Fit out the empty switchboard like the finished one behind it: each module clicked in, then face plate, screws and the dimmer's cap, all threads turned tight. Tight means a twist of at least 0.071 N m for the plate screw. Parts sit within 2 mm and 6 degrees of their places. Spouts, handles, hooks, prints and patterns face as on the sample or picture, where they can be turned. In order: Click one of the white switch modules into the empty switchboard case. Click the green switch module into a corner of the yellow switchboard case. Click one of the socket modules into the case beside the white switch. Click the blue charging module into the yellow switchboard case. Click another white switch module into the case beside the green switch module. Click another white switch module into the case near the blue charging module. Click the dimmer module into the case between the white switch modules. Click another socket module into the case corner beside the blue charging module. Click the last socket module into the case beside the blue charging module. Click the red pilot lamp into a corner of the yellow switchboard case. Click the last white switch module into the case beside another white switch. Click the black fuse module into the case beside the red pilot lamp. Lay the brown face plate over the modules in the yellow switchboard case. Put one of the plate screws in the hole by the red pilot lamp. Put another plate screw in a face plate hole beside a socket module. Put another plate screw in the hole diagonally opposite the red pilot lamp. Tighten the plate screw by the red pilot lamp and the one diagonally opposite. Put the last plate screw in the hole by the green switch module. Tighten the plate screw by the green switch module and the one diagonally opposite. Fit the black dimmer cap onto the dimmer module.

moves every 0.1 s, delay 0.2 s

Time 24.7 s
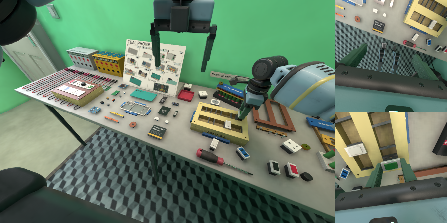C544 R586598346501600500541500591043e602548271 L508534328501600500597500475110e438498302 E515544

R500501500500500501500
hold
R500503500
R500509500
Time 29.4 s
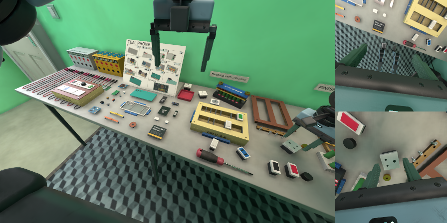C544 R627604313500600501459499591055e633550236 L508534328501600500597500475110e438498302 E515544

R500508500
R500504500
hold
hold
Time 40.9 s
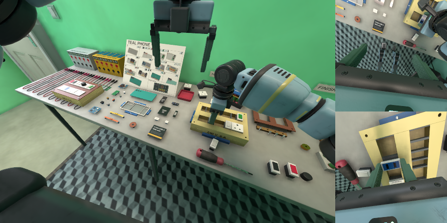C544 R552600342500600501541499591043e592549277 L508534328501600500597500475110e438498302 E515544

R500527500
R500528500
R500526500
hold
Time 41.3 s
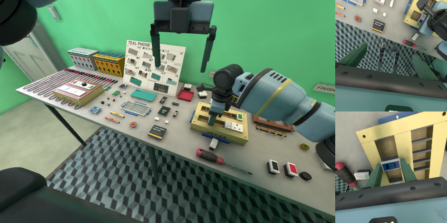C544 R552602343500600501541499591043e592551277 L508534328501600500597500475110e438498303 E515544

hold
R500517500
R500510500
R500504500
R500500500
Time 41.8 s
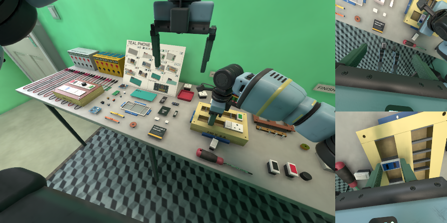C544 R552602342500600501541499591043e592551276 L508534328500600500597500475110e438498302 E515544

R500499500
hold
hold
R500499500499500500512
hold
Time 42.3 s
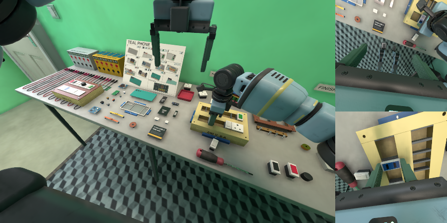C544 R552602341500600501541499591043e593551276 L508534328501600500597500475110e438498302 E515544

hold
hold
R500496499
R500490499
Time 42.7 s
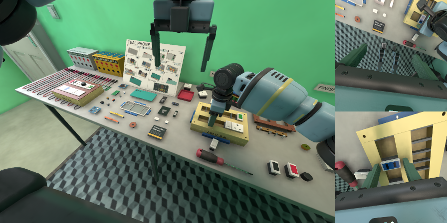C544 R552602341500600500542500591055e592551276 L508534328501600500597500475110e438498302 E515544

R499482496e503487500
R497475491
R497474487
R497479486
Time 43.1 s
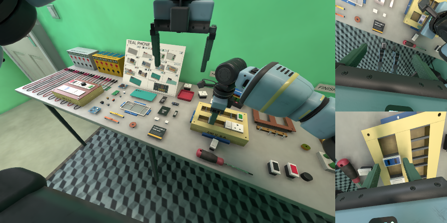C544 R551594339500600500541500591055e594546276 L508534328500600500597500475110e438498302 E515544

R497486488
R498491492
R499496496
R500498499
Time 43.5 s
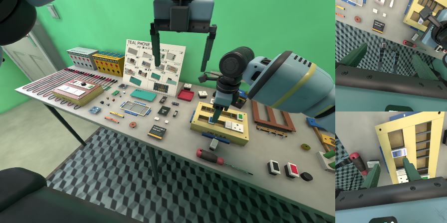C544 R550587335500600501541500591055e597543274 L508534328501600500597499475110e438498302 E515544

hold
hold
hold
B503500499
B511499496
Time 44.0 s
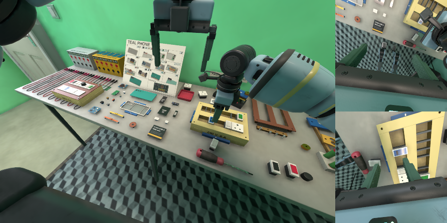C544 R550586334500600500541500591055e597543274 L508534328501600500597500475110e438498302 E515544

B523498493
B535496489
B545495486
B553494483
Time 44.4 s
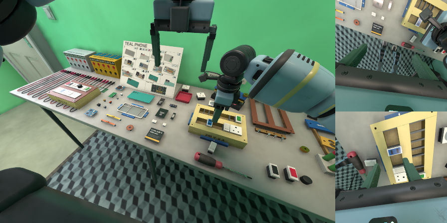C544 R550586334500600501541499591055e597543275 L508534328501600500597499475110e439498302 E515544

B559493481
B563493479
B565493479
B564493479
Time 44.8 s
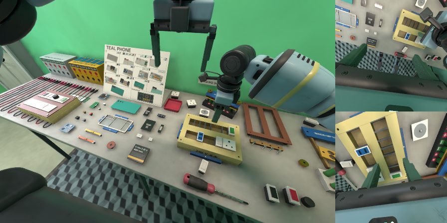C544 R550586334500600500541500591055e597543274 L508534328501600500597500475110e438498302 E515544

B560493480
R500500499 B554494482
B546495485
B537496488
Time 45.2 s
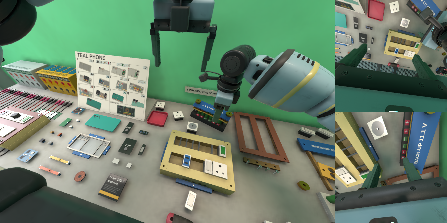C544 R550587334500600500541500591055e596543274 L508534328500600500597500475110e438498301 E515544

B527497491
B515498495
hold
hold
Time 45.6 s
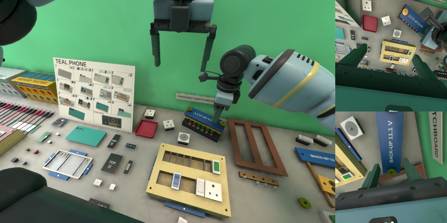C544 R550587334499600500541500591055e596543273 L508534328500600500597500475110e438498301 E515544

hold
hold
hold
hold
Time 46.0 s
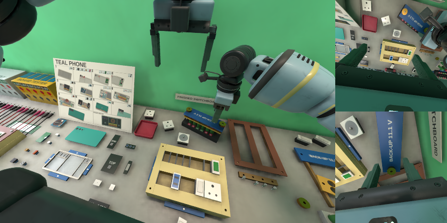C544 R550586334500600500541500591055e597543274 L508534328501600500597500475110e438498302 E515544

hold
E499501
E485507
E461516
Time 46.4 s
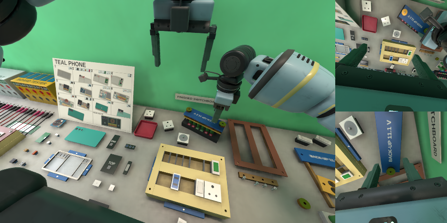C544 R550586334500600500541500591055e597543274 L508534328501600500597500475110e438498302 E515544

E442523
E442523
E461516
hold
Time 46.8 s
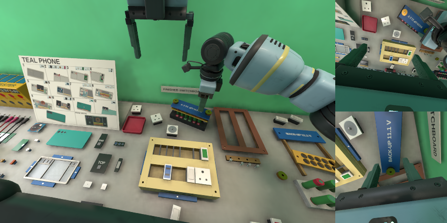C549 R529585343500600500523500597055e586541293 L489532329500600500600500494110e426496289 E504548

hold
hold
hold
hold
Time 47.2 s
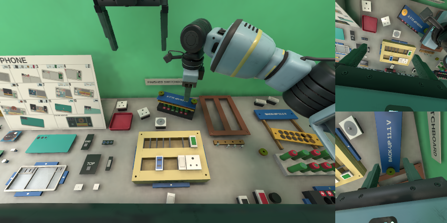C550 R521584345500600500517500599055e582541299 L483532328500600500600500501110e422496284 E500550

hold
R511501501500506501500 L491503498
R524501502501513502500 L479507496
R540502504501521504500 L464511493
R553502506502528505500 L453514490e454508487
R561504507502532505500 L445516489e450511483
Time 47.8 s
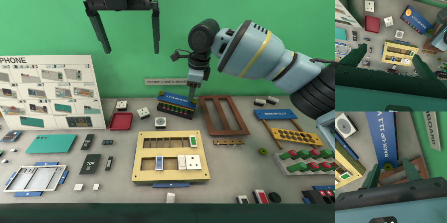C550 R531585345497600502534500594055e591543296 L474535326500600500600500501110e413498283 E500550

R564506507503533505500 L443517488e450514480
R564508507504534504500 L445517489e454517479
R564508508504534503500 L449516490e460516478
R565509508504534503500 L457514492499500501500
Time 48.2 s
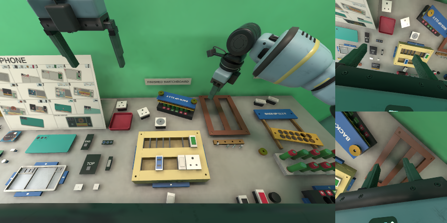C550 R559587349492599509575500566055e612546286 L450542321501600501600499501110e391504274 E500550

R565508508505534503500e531502472 L467510493
R566509508506533502500e527502473 L478507495
R566508508506533501500e522502476 L487504497
R567509508506534500500e518502479 L494502499
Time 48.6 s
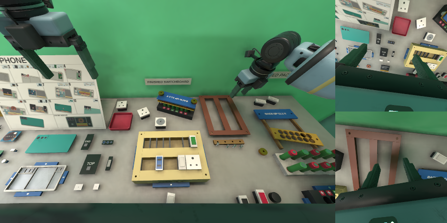C550 R587591352496598520598500521055e625547274 L435547318500600500600500501110e380509267 E500550

R566509508506534499500e514501482
R565508507506532499500
R561507506505530498500
R552507505504526498500
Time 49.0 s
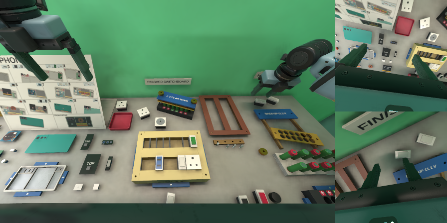C550 R616595355508596528596500471055e631548266 L434547318500600500600500501110e379509266 E500550

R541505504503521498500
R528503503502513498500
R516502502501506499500
R507501501501502499500
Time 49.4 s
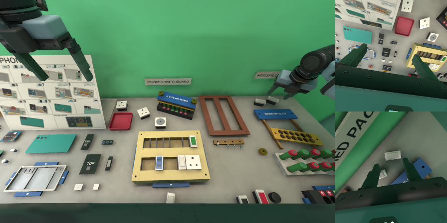C550 R635597356519594527582500443055e632549265 L434547318500600500600500501110e379509266 E500550

hold
R500500500500500500500
hold
hold
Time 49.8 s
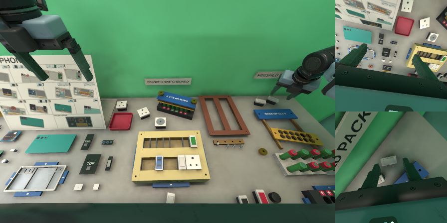C550 R637597357520594528581500441055e632549265 L434547318500600500600500501110e379509266 E500550

R498505503
R497511507500501500500
R498516507
R499517504e497503503
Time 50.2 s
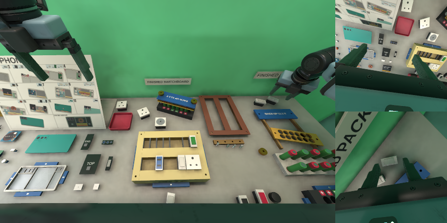C550 R636599358520594528580500440055e631550267 L434547318500600500600500501110e379509266 E500550

R500514501
R500508500
R500504500
hold
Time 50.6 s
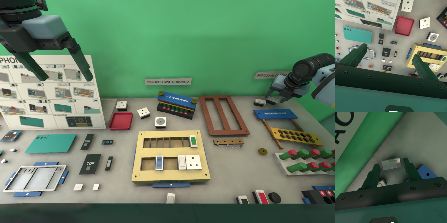C550 R636605359521594527580500440055e630551268 L434547318500600500600500501110e379509266 E500550

hold
R499499499
R499498499
hold
hold
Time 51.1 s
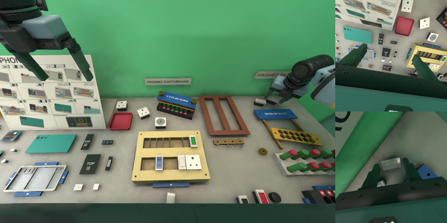C550 R636605359521594527580500440055e630551267 L434547318500600500600500501110e379509266 E500550

hold
R500500500500500500460
R500500500500500500460
R500500500500500500460
R500500500500500500490
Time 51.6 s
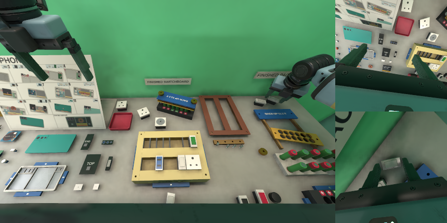C550 R636605359521594527580500440044e630551267 L434547318500600500600500501110e379509266 E500550

R500495500500500500490
R500485500500500500490
R496476498500496500500
R488471494500489500500
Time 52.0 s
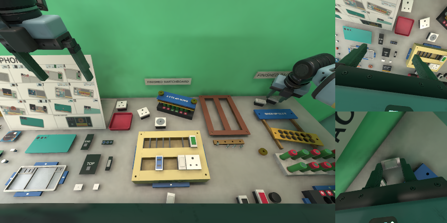C550 R636602359521594527580500440043e630550267 L434547318500600500600500501110e379509266 E500550

R475473488500481500500
R461481481500476500500
R450490475499473500500e512495481
R444495472499471500500e510497483
